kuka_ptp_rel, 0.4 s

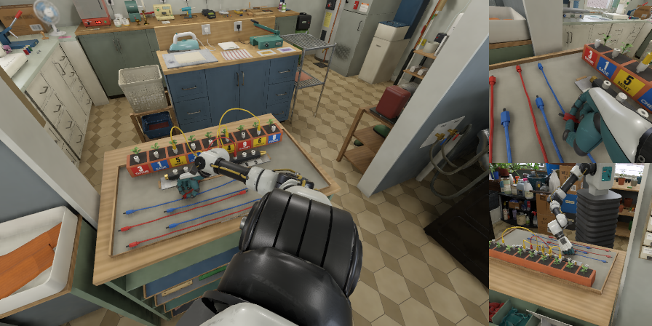R joints 0 47 82 77 -52 -2, 434 -432 17, 0 49 -87, 99 -9 -5, 0, tips 18 36 105, 18 58 108, 7 45 62, -10 42 56, -22 42 51. Torso joints 438. Base. Head -66 45. Camera 24 -80 704, 28 -64 -71, -92 -40 0

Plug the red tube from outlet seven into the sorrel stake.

PTP_REL {A1 0.01, A2 -0.03, A3 -0.10, A4 0.04, A5 0.02, A6 -0.12}
GRIP(0.0)
SET_thumb({thumb_x -3.1, thumb_y -22.4, thumb_z 12.4})
SET_index({index_x -4.9, index_y 21.7, index_z 15.4})
